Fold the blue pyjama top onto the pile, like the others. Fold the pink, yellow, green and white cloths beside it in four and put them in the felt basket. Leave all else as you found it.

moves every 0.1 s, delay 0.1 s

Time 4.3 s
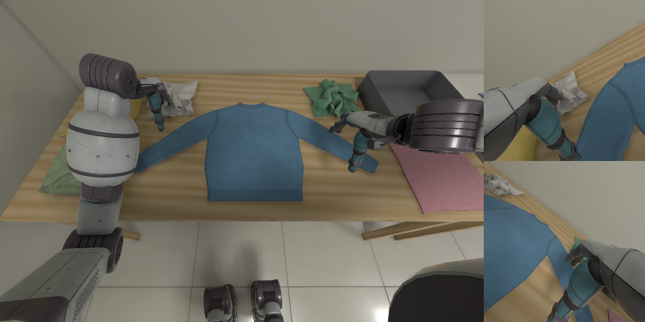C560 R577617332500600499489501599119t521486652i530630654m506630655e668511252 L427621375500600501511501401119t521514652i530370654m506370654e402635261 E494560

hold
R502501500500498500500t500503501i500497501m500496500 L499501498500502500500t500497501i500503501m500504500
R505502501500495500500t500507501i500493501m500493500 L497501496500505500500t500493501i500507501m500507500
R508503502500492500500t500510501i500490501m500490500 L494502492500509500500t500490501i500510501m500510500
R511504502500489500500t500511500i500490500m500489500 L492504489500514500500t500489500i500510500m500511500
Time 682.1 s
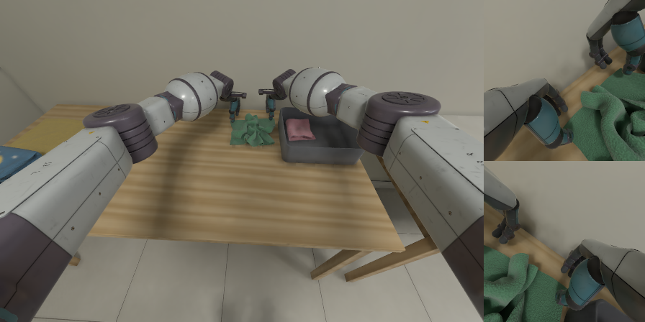C549 R535643462500600500497500600042t521527653i530589655m506589655e579560332 L489643458500600499479499402042t521473653i530411655m506411654e432568332 E500549

hold
hold
L500501500
R500501500 L501502500
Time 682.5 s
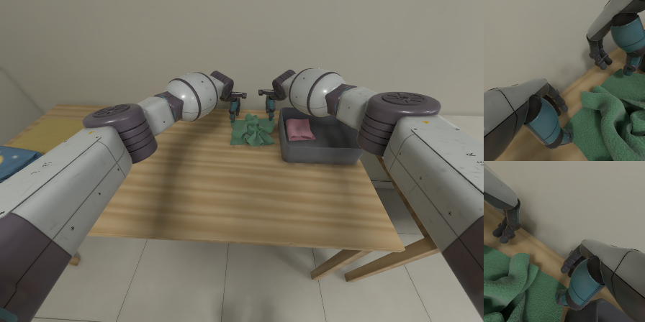C549 R535643462500600500497500600042t521527653i530589655m506589655e579561332 L489643458500600500479500402042t521473653i530411655m506411654e431568332 E500549

R500504499e499498501 L502505499
R500508498 L504508499
R500512497 L505512499
R500513497 L505513498e505503500
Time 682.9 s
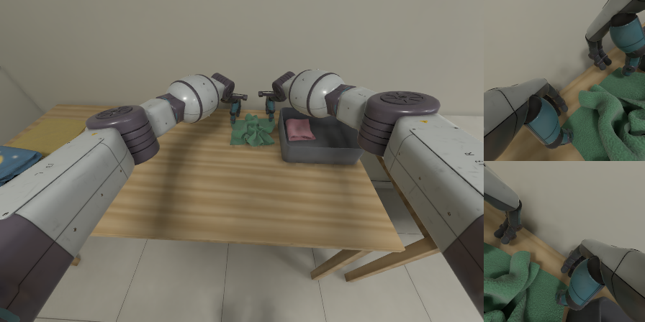C549 R535645461500600500497500600042t521527653i530589655m506589655e579560333 L490645458500600500479500402042t521473653i530411655m506411654e433569332 E500549

R500510498 L503511498
R500505499 L502505500
Lt501500500
hold
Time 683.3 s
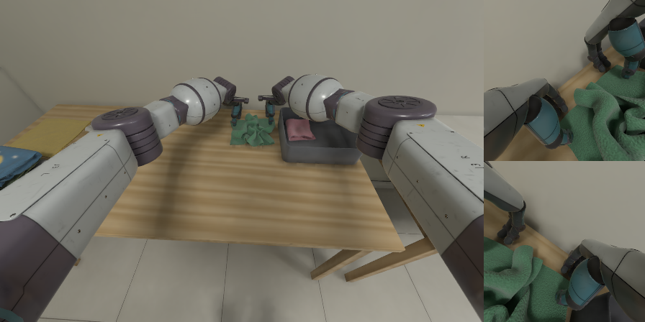C549 R535649460500600500497500600042t521527653i530589655m506589655e579563332 L491648458500600500479500402042t520473653i530411655m506411654e435570332 E500549

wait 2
Lt502500500
R500501500t500502500i500498500m500498500 Lt502498500i500503500m500502500
Rt500505500i500495500m500495500 L500503499t501495500i500506500m500505500
R500501499i500495500m500495500 L500503498i500506500
R500501498t500504500i500495500m500495500 L500503498i500506500m500505500
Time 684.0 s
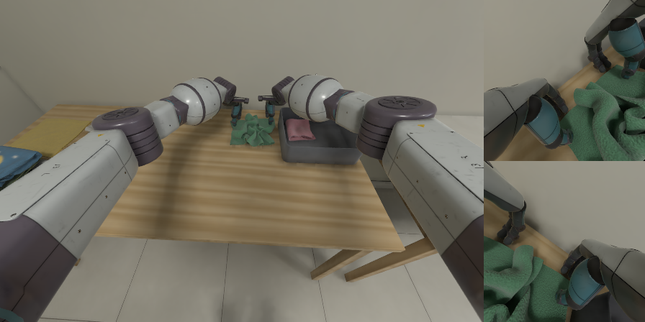C549 R535649460500600500497500600038t521529653i530587655m506587655e579563332 L491648458500600499479499402039t521472653i530413655m506413654e435570332 E500549

R500501498t500504500i500495500m500495500 L500503498t501496500i500506500m500505500
R500501499i500495500m500495500 L500503498t501496500i500506500m500505500
R500502499t500503500i500495500m500495500 L499503498t501496500i500506500m500505500
R500502498t500504500i500495500m500495500 L499503498t501496500i500506500m500505500
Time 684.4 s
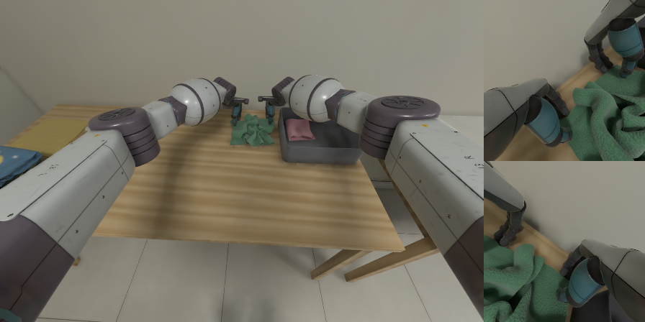C549 R535649459500600500497500600027t521533653i530581655m506581655e581562332 L491648457500600500479499402028t520468653i530421655m506419654e433570332 E500549

Ri500495500m500495500 Lt501496500i500506500m500505500
R501502498t501504500i500494500m500494500 L500503498t501496500i500507499m500505500
Rt501504500i500494500m500494500 L500503498t501495500i500507499m500505500
R500502498t501504500i500494500m500494500 L500503498t501495500i500506500m500505500
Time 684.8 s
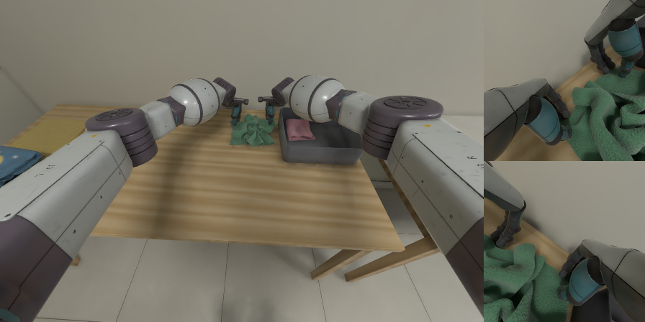C549 R535649458500600500497500600017t521537653i530575655m506575655e582562332 L491648456500600500479500402018t520465653i530428655m506425655e431570332 E500549

Rt500504500i500494499m500494499 L500504498t501495500i500505500m500505500
R500502498t500505500i500493499m500494499 L499504498t501495500i500505500m500505500
Rt500505500i500494499m500494499 Lt501495500i500507499m500505500
R500502499t500505500i500495500m500495500 L499503499t501494500m500505500
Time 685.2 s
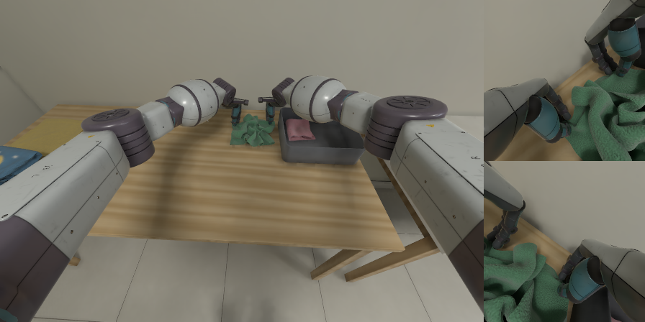C549 R535649457500600500497500600006t521541653i530568654m506568654e584562331 L491648455500600500479500402007t520460653i530434655m506431655e429570332 E500549

R500503499t500505500i500496500m500495500 L500504498t501494500m500506500
R500503498t500506500i500495500m500495500 L499504498t501493499m500506499
R500503498t500507499i500495499 L499504498t501492498i499506498m500503498
Rt500504499i500497499m500497499 Lt502481494i499513495m500507496
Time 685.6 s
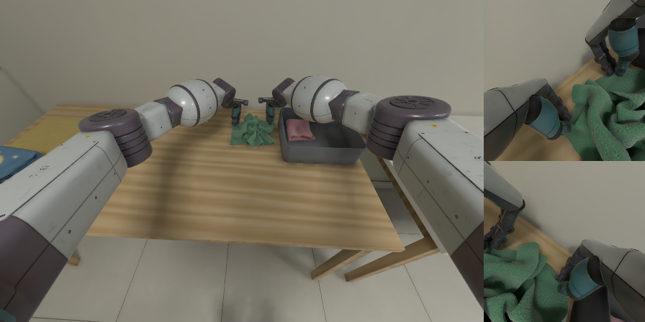C549 R535649457500600500497500600000t521545654i530565655m506564656e585562331 L491648454500600500479500402001t521457654i530436655m506435656e428570331 E500549

Rt501514496i499490497m501493497 Lt503471489i498520491m501510494
Rt502525491i499483493m501490495 Lt504469488i498521491
Rt504532487i498479490m501488493 Lm501511494
Ri498480491
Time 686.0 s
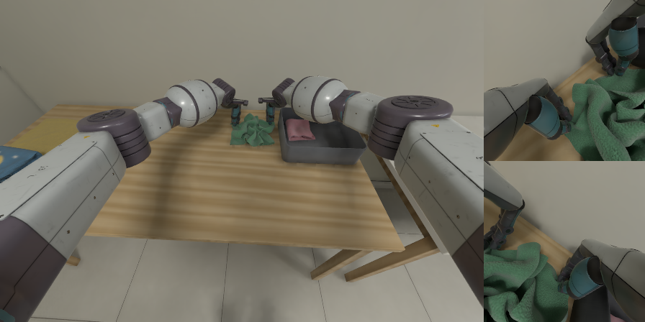C549 R535649456500600500497500600000t521545654i530563655m506563656e585562331 L490648454500600500479500402000t522457654i533439654m506434655e428570331 E500549

Lm501512494
Ri497487494
Rt504527489i497486493
hold
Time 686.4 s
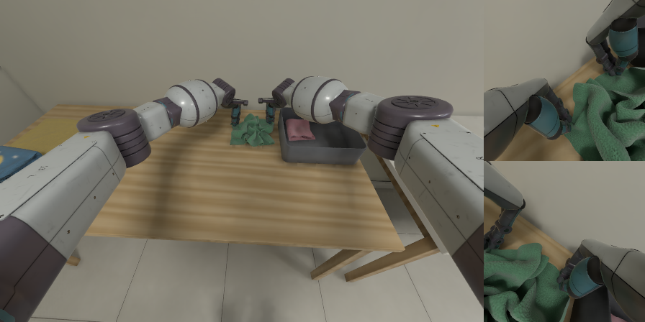C549 R535649456500600500497500600000t520550653i531558653m504562655e585562331 L490648454500600500479500402000t521457654i531443653m506435655e428570331 E500549

Ri499483492
Li498511494
Ri497484493
hold
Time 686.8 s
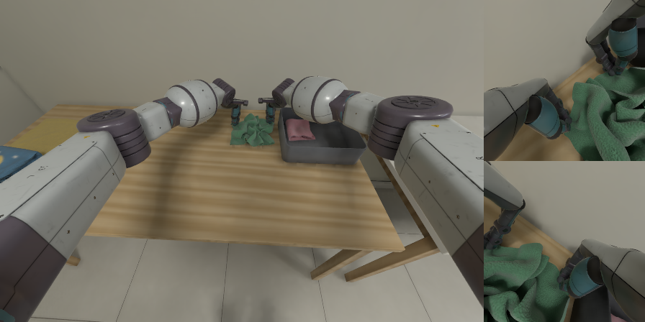C549 R535649456500600500497500600000t520550653i531559654m504563655e585562331 L490648454500600500479500402000t521455653i530446652m506437654e427570331 E500549

Ri498483492
hold
R501501500
R501497500
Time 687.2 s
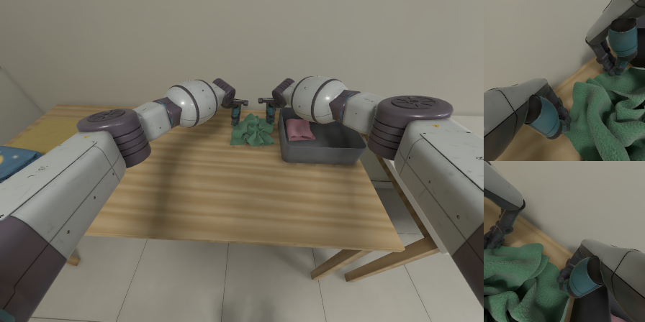C549 R535649456500600500497500600000t520550653i531559654m504563655e585562331 L491648454500600500479500402000t520455653i529444652m506437654e427570331 E500549

R500494501
R500492501
R499494501
hold
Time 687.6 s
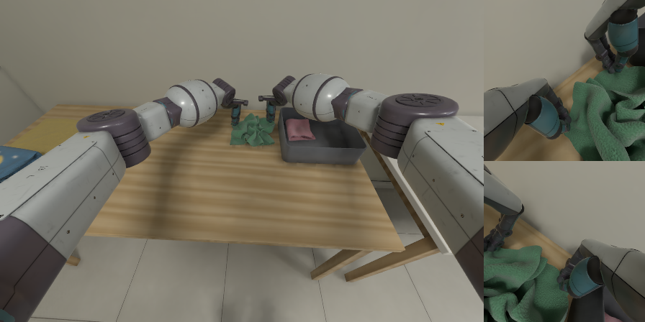C549 R535646456500600500497500600000t520550653i531559654m504563655e586560331 L491648454500600500479500402000t520455653i529444652m506437654e427570331 E500549

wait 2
R500501500
hold
Rt504522491i498488494m503493495
R500501502t502502497i499504500m501508499
R500501503t501484501i499524502m501521500
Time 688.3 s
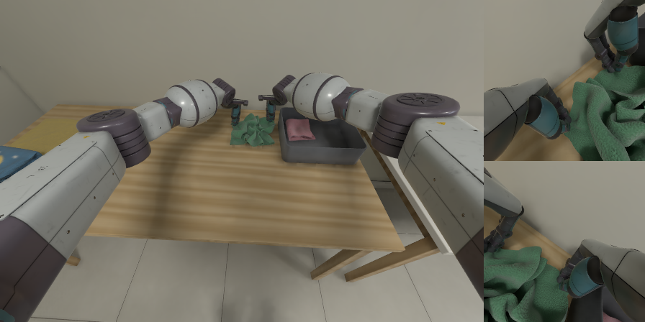C549 R535646456500600500497500600000t521551653i532560654m505564655e586560331 L490648454500600500479500402000t520455653i529444652m506437654e427570331 E500549

R499501503t501480502i499527501m501519500
R499500503t501476502i500520501m501515500
R500500503t500487500i499512499m500510499
R500500503m500506500
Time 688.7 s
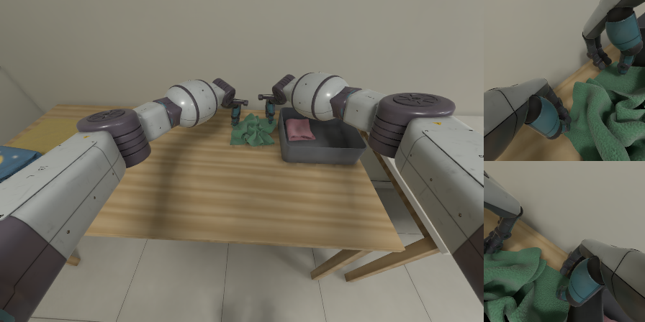C549 R535646457500600500497500600034t521530654i531585655m506584655e585560331 L491648454500600500479500402000t520455653i529444652m506437654e427570331 E500549

R500501504
R499501504
R499501503
R499500503
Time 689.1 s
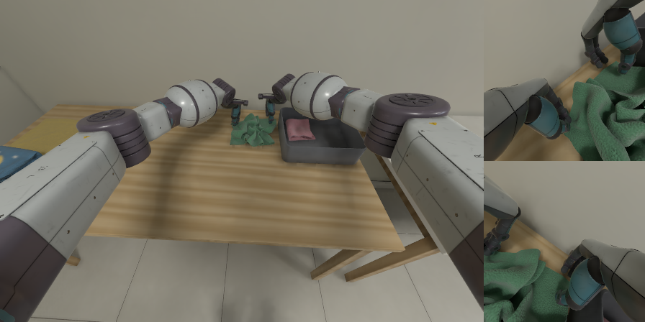C549 R535646459500600500497500600042t521527653i530589654m506589655e583561332 L491648454500600500479500402000t520455653i529444652m506437654e427570331 E500549

R499501504
R499501503
R500501502
R501500502
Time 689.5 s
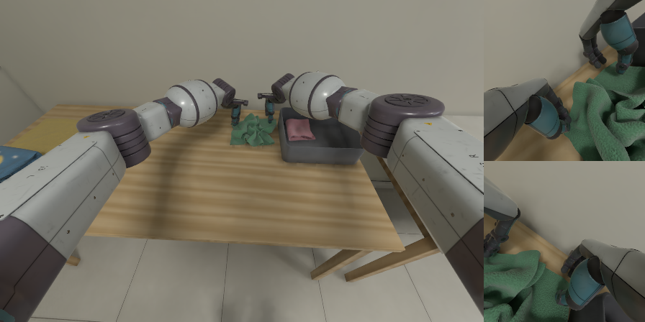C549 R534646460500600500497500600042t521527653i530589654m506589655e581561332 L491648454500600500479500402000t520455653i529444652m506437654e427570331 E500549

hold
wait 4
R500502501
hold
hold
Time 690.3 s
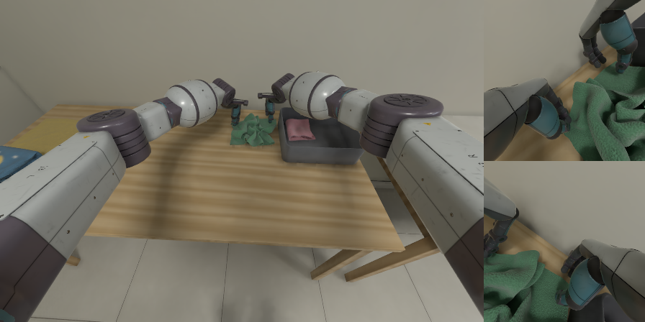C549 R534646460500600500497500600042t521527653i530589654m506589655e581561332 L490648454500600500479500402000t520455653i529444652m506437654e427570331 E500549

hold
R500502501499500500500
R500505502498500500500
R499508504497500500500
R498509504497500500500
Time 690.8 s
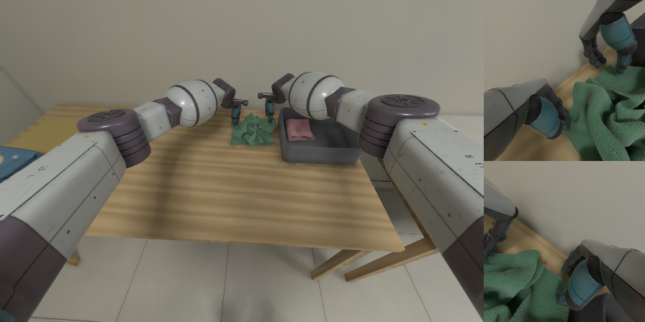C549 R534647460500600499497501600042t521527653i530589654m506589655e579562332 L490648454500600500479500402000t520455653i529444652m506437654e427570331 E500549

R499508503498500499500
R500507502498500499500
R500504502499500500500
hold
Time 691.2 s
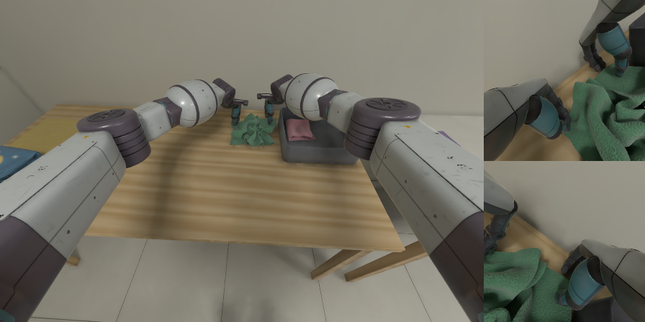C549 R534649461500600495497505600042t521527653i530589654m506589655e573564333 L491648454500600500479500402000t520455653i529444652m506437654e427570331 E500549

hold
R500503499t500504500i500498500m500496500
R500503498t500506500i500497500m500495500
R500503498m500495500
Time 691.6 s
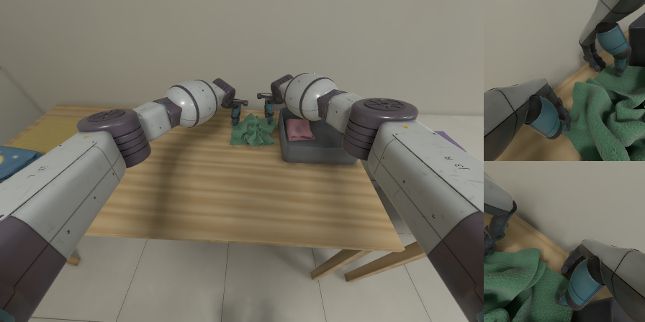C549 R534649461500600495497505600041t521527653i530589654m506588655e573564333 L490648454500600500479500402000t520455653i529444652m506437654e427570331 E500549

R500503498t500505500i500496500m500495500
R500503498499500500500t500504500i500496500m500495500
R500503498t500504500m500495500
R501503497t500504500i500496500m500495500
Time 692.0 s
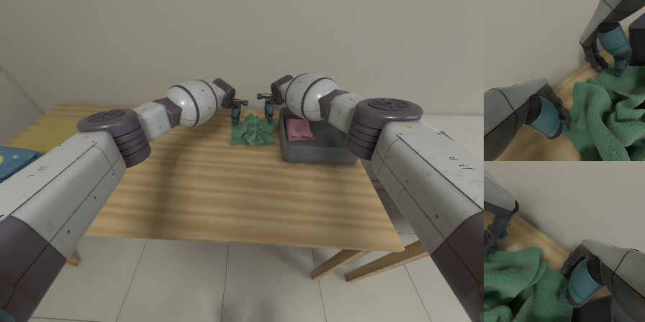C549 R534649460500600495497505600030t521533653i530585654m506581655e574564333 L490648454500600500479500402000t520455653i529444652m506437654e427570331 E500549

R501504497t500504500i500496500m500495500e504496500
R501504497t500504500i500496500m500495500e503496501
R500504498t500504500i500496500m500495500e501499500
R500504498499500500500t500504500i500496500m500495500e502501499
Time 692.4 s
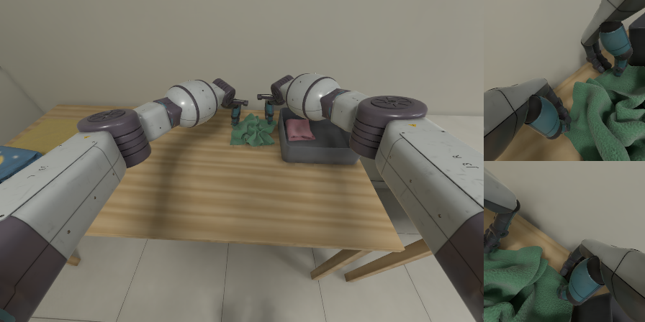C549 R534650459500600495497505600021t521537653i530581654m506575655e576563333 L490648454500600500479500402000t520455653i529444652m506437654e428570331 E500549

R500504497t500505500i500495500m500494500
R500504497t500505500i500495500m500494500
R500504497t500505500i500495500m500494500
R500505497t500505500i500495500m500494500
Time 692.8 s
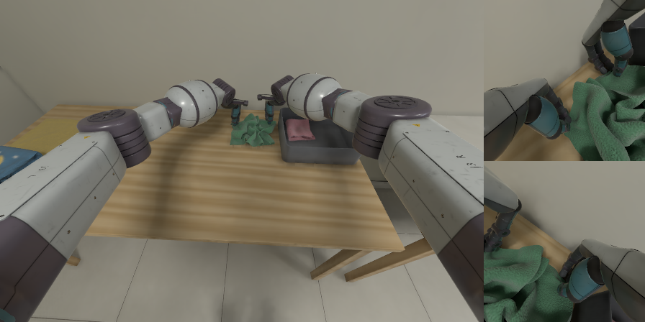C549 R534650458500600494497506600011t521542653i530577655m506569655e577563333 L490648454500600500479500402000t520455653i529444652m506437654e428570331 E500549

R501505498499500499500t500505500i500495500m500494499
R500505498t500505500i500494500m500494499 L500504500
R500505497499500500500t500506500i500494500
Rt500502500i500493500m500498499
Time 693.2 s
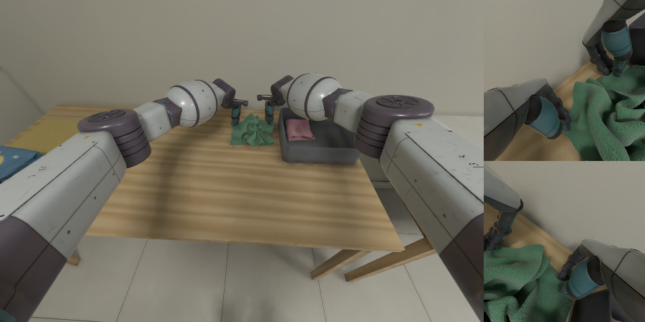C549 R534650457500600494497506600002t521546654i530572655m506565656e578562333 L491648454500600500479500402000t520455653i529444652m506437654e428570331 E500549

Rt500502499i500492499
Ri500491498
Rt501510497m500495497
Rt502522493i500488495m501492496
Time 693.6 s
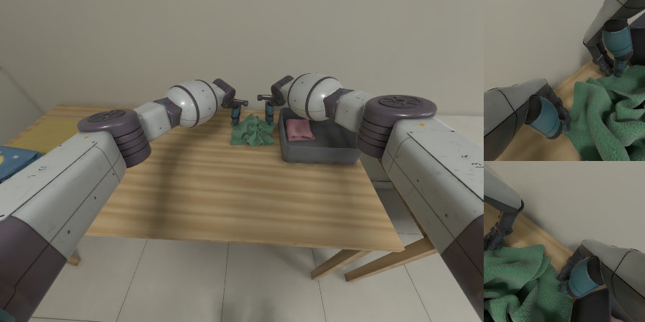C549 R534649457500600494497506600001t521545654i530567656m506565656e579562333 L491648454500600500479500402000t520455653i529444652m506437654e428570331 E500549

Rt503532488i499482492m501488494
Rt503534487i499480491
Rm501487494
hold
Ri495484493
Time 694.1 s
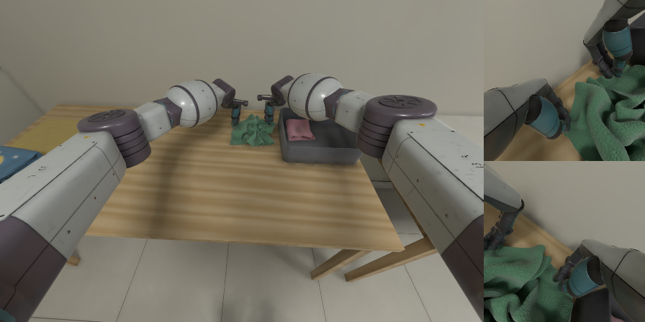C549 R534649457500600493497507600000t521548654i534563654m505565656e579562333 L490648454500600500479500402000t520455653i529444652m506437654e428571332 E500549

hold
R500502500i495484492 L500501500
R500496500502500500500i497483492 L500496500
R500488499503500500500 L499488500
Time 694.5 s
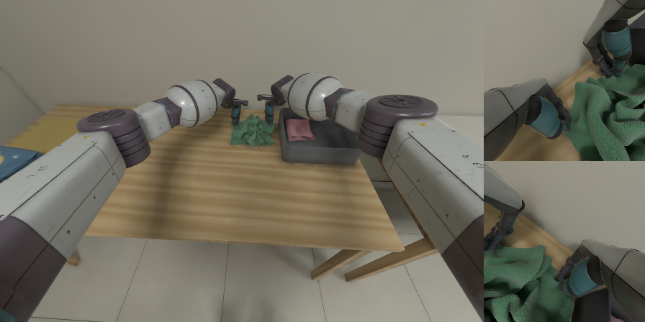C549 R534649456500600494497506600000t520548654i532563654m505564656e580562332 L491648454500600500479500402000t520455653i529444652m506437654e427570331 E500549

R499479497505500500500 L498480498
R498475495505499500500 L496476496501499500500
R498476493503498500500 L496477494501498500500e483487500
R498477491502497500500e519484496 L494478493501498500500e480486499
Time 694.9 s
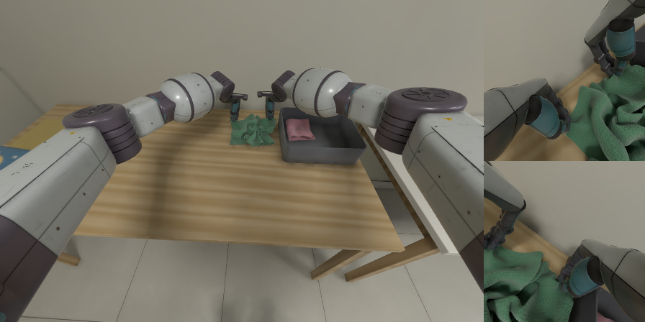C549 R533640455500600500496500600000t520549654i530564654m505564656e587557331 L489640452500600501480501402000t520454653i529444652m506437654e423567331 E500549

R499479488502497500500e522484494 L491479491501498500500
R498479485501496500500e522485493 L489480488501498500500
R499480482501496500500e523487492 L489480486502498499500
R499480481501496501500e523488492 L488481485501498499500
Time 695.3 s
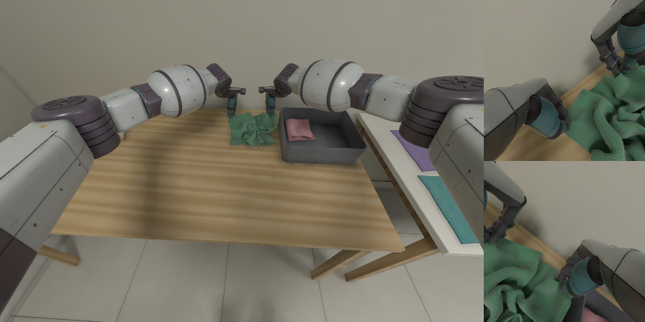C549 R533631449501600503491497600000t520549654i530564654m505564656e596551328 L486631448500600503483503402000t520454653i529444652m506437654e413562330 E500549

R498480481501497501500 L488481485501498500500
R498480483501497500500 L489480486501498500500
R499480485 L490480487
R499481486500498500500 L491479488500500500500
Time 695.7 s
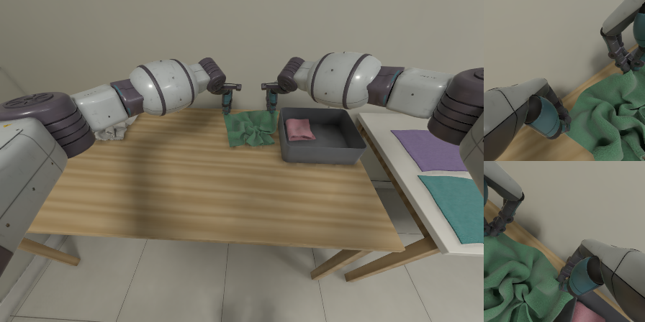C549 R532622442500600506487494599000t520549654i530564654m505564656e606546325 L481622442500600506486506401000t520454653i529444652m506437654e401558326 E500549

R498480486 L491480487500501500500
R497479486e511487494 L491480487500501500500e482488493
R498480486500499500500e510486495 L490480487500501500500
R497481486e510488494 L491479487
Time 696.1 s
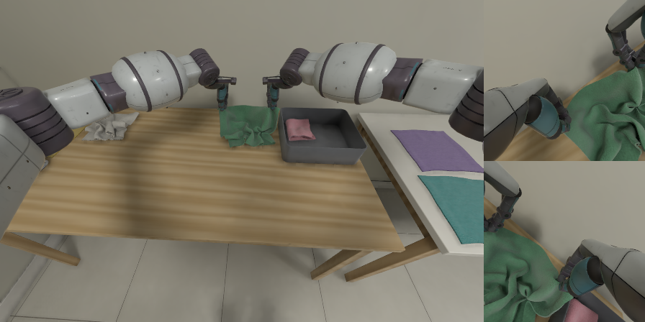C549 R532614436500600507485493599000t520549654i530564654m505564656e612541322 L477613436500600507485507401000t520454653i529444652m506437654e393554323 E500549

R498480486500499500500e510490494 L492481486500501500500
R498479487e510488493 L492479487
R498480487500499500500 L492481486500501500500
R498480487 L492480486
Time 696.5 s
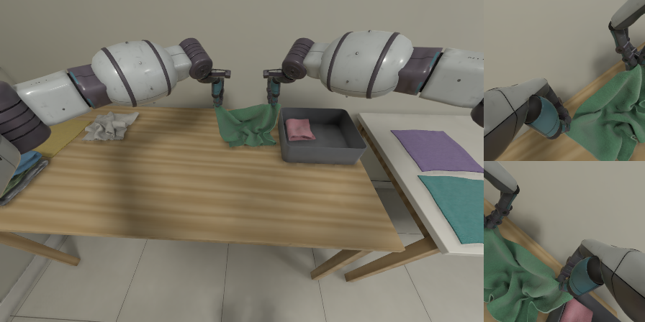C549 R531605430500600508484492598000t520549654i530564654m505564656e616536319 L473605430500600508484508402000t520454653i529444652m506437654e386550320 E500549

R497480486500499500500 L492481486500501500500
R497482488 L493482488
R498486491500499500500 L495486490
R499493495 L497492494500500500500
